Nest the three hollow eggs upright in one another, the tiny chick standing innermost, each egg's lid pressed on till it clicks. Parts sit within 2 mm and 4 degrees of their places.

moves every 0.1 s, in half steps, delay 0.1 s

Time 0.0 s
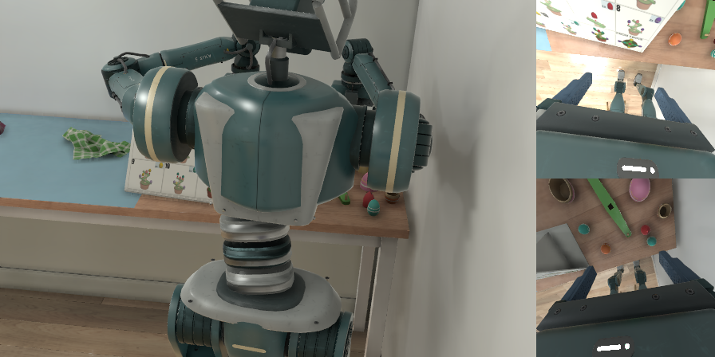C528 R557668647500600500598500479110e580642581 L488661629499600500598500479110e419623606

hold
L500494500
L500482500e502482502
L500468500e498468502
L500458500e498456502
Re500500500 L500458500e500458500
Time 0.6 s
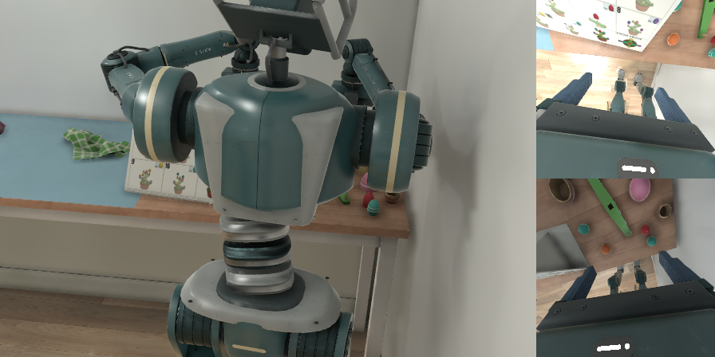C528 R557668647500600500598500479110e580642581 L488656629500600500598500479110e419619606

L500466500e502466500
L500480500
L500492500
L500498500
hold
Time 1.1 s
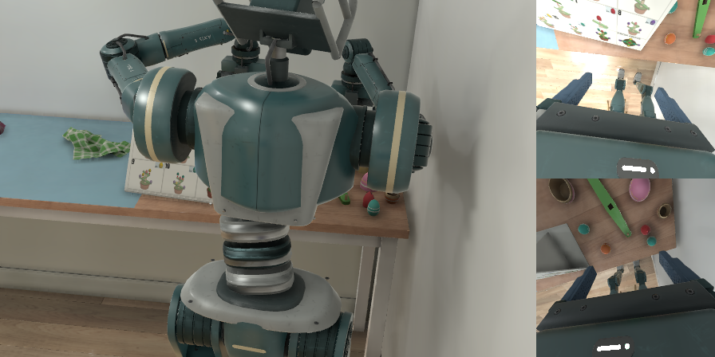C528 R557668647500600500598500479110e580643581 L488650629500600500598500479110e419612606

hold
B501501500
B502504498
B504509496
B507514495
B509518494
B511522492
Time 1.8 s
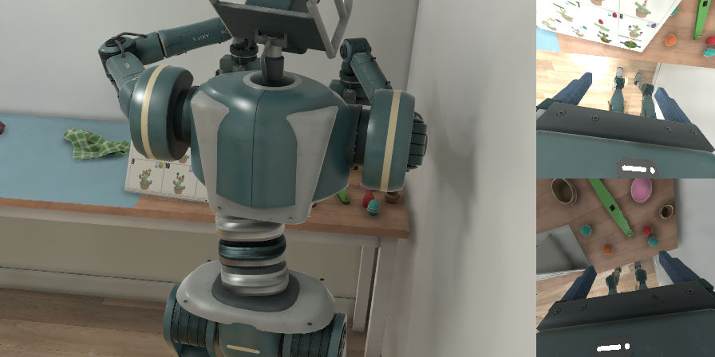C528 R556668649500600501598500478110e578643583 L486650631499600500598500478110e417612609

B512526490
B514529489
B516531488
B517533487
B518535486
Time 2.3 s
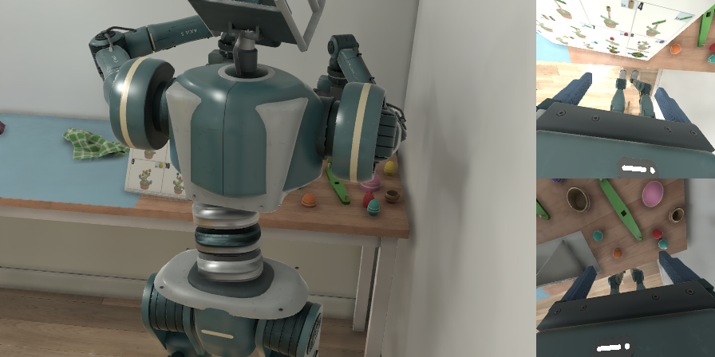C528 R548668657500600501597500475110e568643590 L478650642500600500597500475110e408612623

B518537486
B518537486
B518537486
B518537486
B518536486
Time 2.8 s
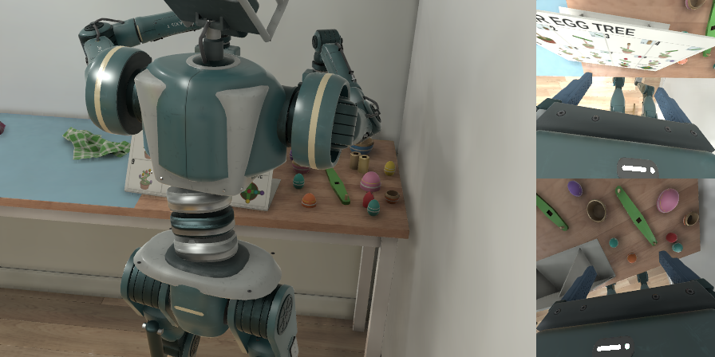C528 R539668669500600500595500470110e555643601 L468650658500600500595500469110e397612642

B517534487
B516532488
B515530488
B513526489
B512523491
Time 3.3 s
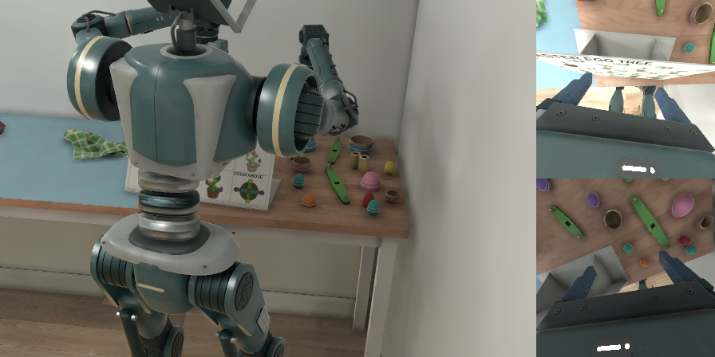C528 R531668680500600500594500465110e544643611 L459650672500600500594500465110e388612660

B510519493
B507515494
B505511496
B503507498
hold
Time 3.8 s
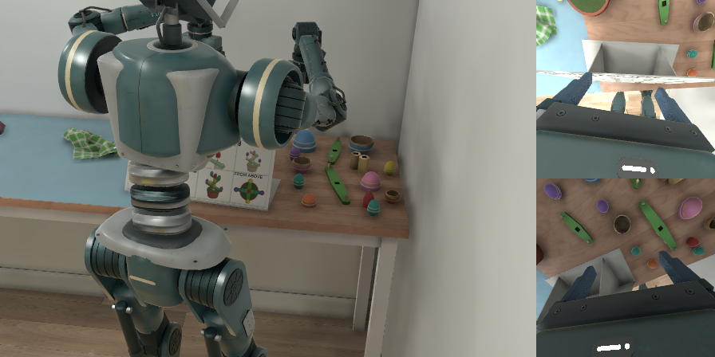C528 R527668686500600500593500462110e538643617 L455650680500600500593500462110e383612670

hold
hold
hold
hold
L493500509500496500460
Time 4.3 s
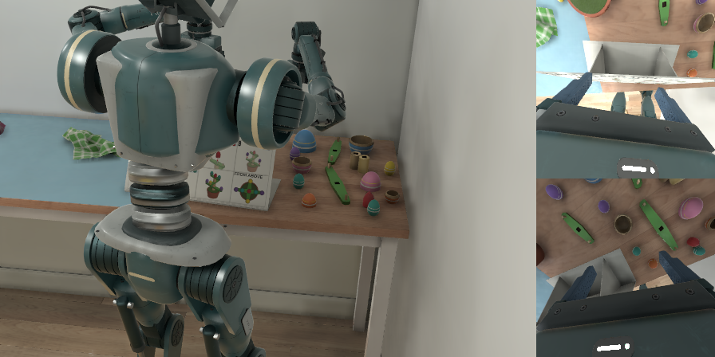C528 R526668686500600500593500462110e538642617 L455650681500600500593500462110e383612670

L483500520502492500460
L467502536502486498460
L455510550502482498460
L445522563504476499460
L440536570504472499460
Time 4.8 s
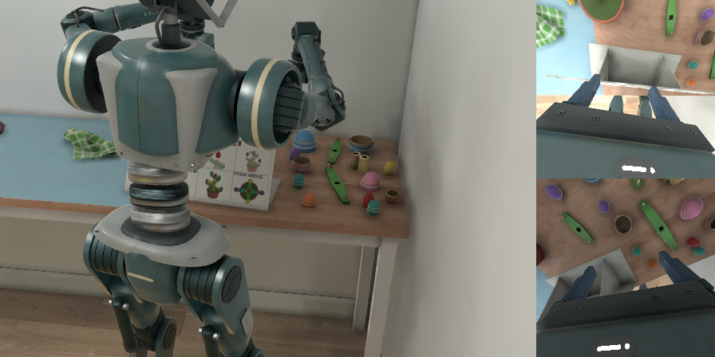C528 R526668686500600500593500462110e538643617 L448651688500600501596500471079e378613669

L440550570504472499460
L440558566506472499500
L442564565506470499500
L444564565506470501500
L444564565506470501500
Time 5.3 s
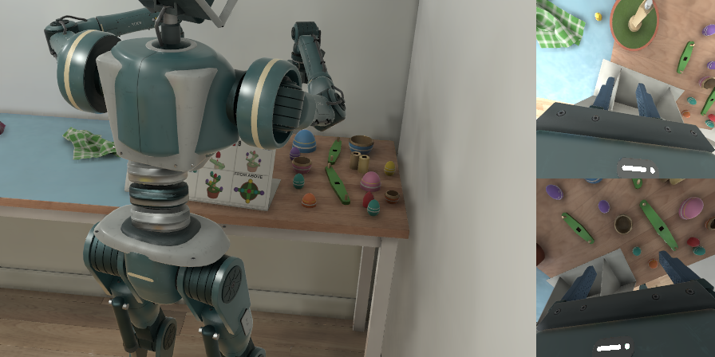C528 R526668686500600500593500462110e538643617 L432664706500600506600500498034e368618665

L444564565506472501500
L442566565506472501500
L442566565506472501500
L444566565506470501500
L447566563506470501500
